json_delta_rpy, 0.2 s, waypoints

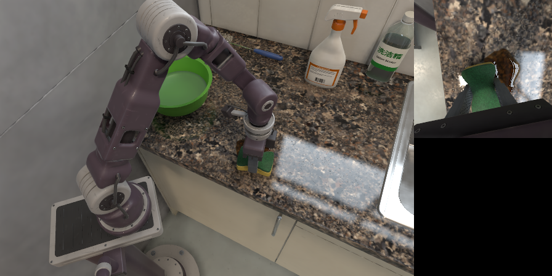R 466 56 21, 0 0 -100, 55 84 0, 47. Camera 291 -303 716, 8 56 -82, 96 -27 -9

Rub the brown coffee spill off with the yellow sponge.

{"arm": {"position": {"x": -0.2, "y": 0.3, "z": -2.1}, "rotation": {"roll": 0.0, "pitch": 0.2, "yaw": 0.0}, "grip": 0.41}}
